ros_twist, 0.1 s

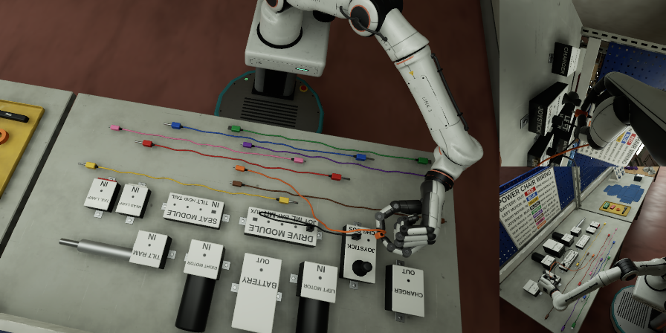R 770 365 968, 39 -82 -42, 91 40 7, 0, tips 24 52 154, 26 82 157, 9 64 89, -14 60 79, -31 59 73. Base. Camera 968 47 1790, -37 -6 -93, -18 98 1

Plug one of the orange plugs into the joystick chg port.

twist: {linear: {x: 0.008, y: -0.010, z: -0.093}, angular: {x: -0.04, y: 0.00, z: -0.08}}
gripper: {position: 0.000}
thumb: {thumb_x: 0.000, thumb_y: 0.000, thumb_z: 0.000}
index: {index_x: 0.000, index_y: 0.000, index_z: 0.000}
middle: {middle_x: 0.000, middle_y: 0.000, middle_z: 0.000}
ring: {ring_x: 0.000, ring_y: 0.000, ring_z: 0.000}
little: {little_x: 0.000, little_y: 0.000, little_z: 0.000}
cmd_vel: {linear: {x: 0.000, y: 0.000}, angular: {z: 0.00}}
